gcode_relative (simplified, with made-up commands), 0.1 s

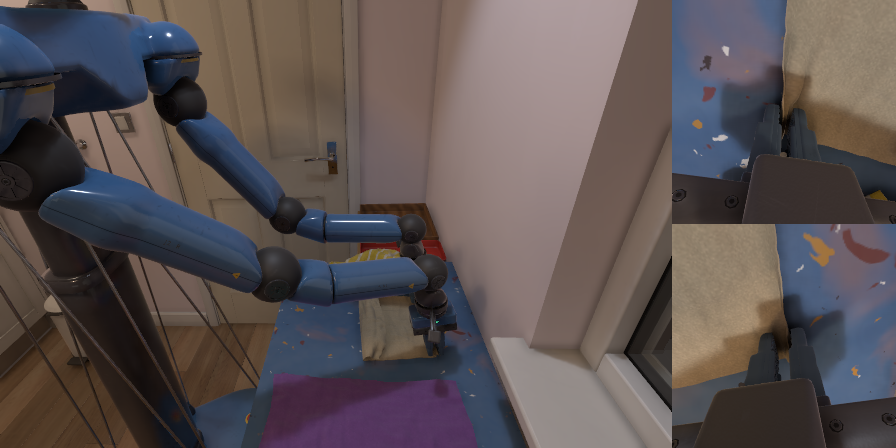R 661 -18 836, 14 1 -99, 99 7 14, 14. L 644 164 835, 12 1 -99, -99 -7 -12, 10. Base. Camera 494 -612 1504, -7 87 -48, 100 6 -5

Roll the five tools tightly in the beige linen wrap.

T1 G91 G1 X-1.5 Y-0.5 Z-0.1 A0.0 B0.0 C0.0 S10.7
T2 G91 G1 X-1.0 Y0.0 Z-0.1 A0.0 B0.0 C0.0 S7.5
